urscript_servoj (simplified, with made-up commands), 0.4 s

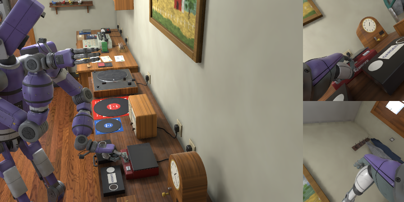R joints 70 -15 -20 122 -3 -76 83, 512 68 698, 53 85 -1, 81 -50 29, 96, tips 15 -12 123, 21 106 124, 4 106 125, -13 107 122. L joints 33 37 -68 90 -43 -76 114, 444 245 19, 46 26 -85, -74 -41 -53, 0, tips 33 -78 95, 29 -110 121, 6 -40 64, -10 -37 58. Torso joints 487. Camera 1255 -705 1024, -47 76 -46, 85 52 -1
right: servoj([1.2264, -0.2697, -0.3568, 2.1352, -0.0602, -1.3317, 1.4527])
right: rq_move(0)
right: set_thumb([0.015, -0.012, 0.123])
right: set_index([0.021, 0.106, 0.124])
right: set_middle([0.004, 0.106, 0.125])
right: set_ring([-0.013, 0.107, 0.122])
left: servoj([0.5755, 0.6486, -1.1907, 1.5644, -0.7466, -1.3308, 1.9906])
left: rq_move(255)
left: set_thumb([0.033, -0.078, 0.095])
left: set_index([0.029, -0.110, 0.121])
left: set_middle([0.006, -0.040, 0.064])
left: set_ring([-0.010, -0.037, 0.058])
set_torso([0.487])

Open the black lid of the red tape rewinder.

right: servoj([1.2259, -0.2698, -0.3575, 2.1337, -0.0607, -1.3303, 1.4529])
left: servoj([0.5801, 0.7012, -1.1608, 1.6698, -0.7057, -1.3533, 1.9260])
left: set_index([0.028, -0.108, 0.121])
